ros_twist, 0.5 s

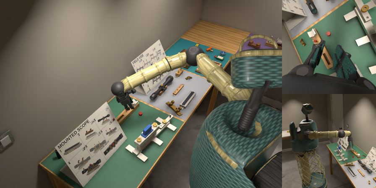R 792 -5 182, 12 -41 -90, -85 43 -31, 34. Base. Camera -196 679 1347, 59 -46 -66, -61 -79 1

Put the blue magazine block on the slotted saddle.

twist: {linear: {x: 0.111, y: -0.003, z: -0.019}, angular: {x: -0.70, y: 0.54, z: 1.07}}
gripper: {position: 0.034}
cmd_vel: {linear: {x: 0.000, y: 0.000}, angular: {z: 0.000}}
